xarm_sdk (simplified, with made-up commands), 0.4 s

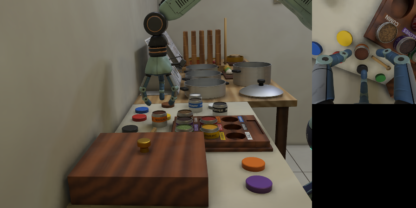R 531 53 95, 0 0 -100, -10 99 0, 67, tips 0 -42 147, 36 21 147, -36 21 147. Base. Camera 300 1046 367, 23 -93 -27, -97 -23 -6
arm.set_servo_cartesian([531.0, 53.4, 94.6, 179.9, -0.2, -174.2])
arm.set_gripper_position(403)
arm.move_thumb(0.0, -41.6, 146.5)
arm.move_index(36.1, 20.7, 146.6)
arm.move_middle(-36.2, 21.1, 146.5)
base.move(0.0, 0.0, 0.0)

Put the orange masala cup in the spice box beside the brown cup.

arm.set_servo_cartesian([539.6, 49.8, 82.8, 180.2, 0.2, -174.6])
arm.move_thumb(0.0, -41.9, 146.3)
arm.move_index(36.3, 20.8, 146.5)
arm.move_middle(-36.3, 21.2, 146.4)
base.move(-0.2, -0.1, 0.0)
